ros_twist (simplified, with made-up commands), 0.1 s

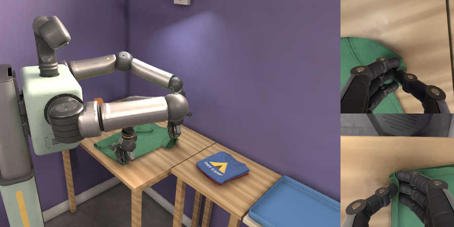R 340 -15 16, -3 11 -99, -34 93 11, 0, tips 0 -8 141, 23 8 144, 0 10 145, -23 8 144. L 637 18 72, 0 0 -100, -13 -99 0, 0, tips 0 6 142, 23 -5 144, 0 -11 146, -23 -3 144. Base. Camera -33 -1016 788, 47 77 -43, 87 -49 6

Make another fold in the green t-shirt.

right_twist: {linear: {x: -0.002, y: 0.005, z: 0.020}, angular: {x: 0.00, y: 0.00, z: 0.00}}
right_gripper: {position: 0.000}
right_thumb: {thumb_x: 0.000, thumb_y: 0.000, thumb_z: 0.000}
right_index: {index_x: 0.000, index_y: 0.000, index_z: 0.000}
right_middle: {middle_x: 0.000, middle_y: 0.000, middle_z: 0.000}
right_ring: {ring_x: 0.000, ring_y: 0.000, ring_z: 0.000}
left_twist: {linear: {x: -0.003, y: 0.018, z: 0.041}, angular: {x: -0.07, y: -0.04, z: 0.09}}
left_gripper: {position: 0.000}
left_thumb: {thumb_x: 0.000, thumb_y: 0.000, thumb_z: 0.000}
left_index: {index_x: 0.000, index_y: 0.000, index_z: 0.000}
left_middle: {middle_x: 0.000, middle_y: 0.000, middle_z: 0.000}
left_ring: {ring_x: 0.000, ring_y: 0.000, ring_z: 0.000}
cmd_vel: {linear: {x: 0.000, y: 0.000}, angular: {z: 0.00}}
